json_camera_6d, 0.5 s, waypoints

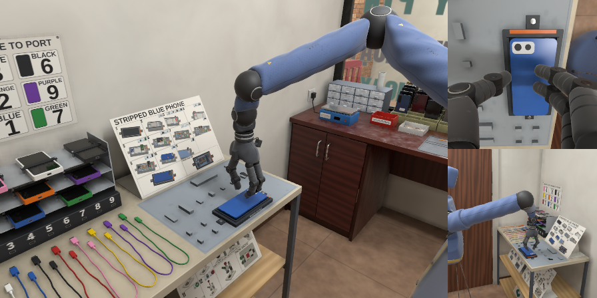R 68 131 1076, 2 91 42, 68 29 -67, 35, tips 0 -29 176, 15 28 178, -15 29 178. Base. Camera 636, -1 -91 -42
{"arm": {"position": [0.068, 0.131, 1.076], "rotation": [0.733, -0.297, 0.611, 0.679, 0.293, -0.673], "gripper": 0.035, "thumb": [0.000, -0.029, 0.176], "index": [0.015, 0.028, 0.178], "middle": [-0.015, 0.029, 0.178]}, "base": [0.000, 0.000, 0.000]}

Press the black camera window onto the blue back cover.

{"arm": {"position": [0.070, 0.086, 1.174], "rotation": [0.857, -0.237, 0.458, 0.514, 0.315, -0.798], "gripper": 0.012, "thumb": [0.000, -0.019, 0.174], "index": [0.015, 0.019, 0.176], "middle": [-0.015, 0.019, 0.176]}, "base": [0.000, 0.000, 0.000]}
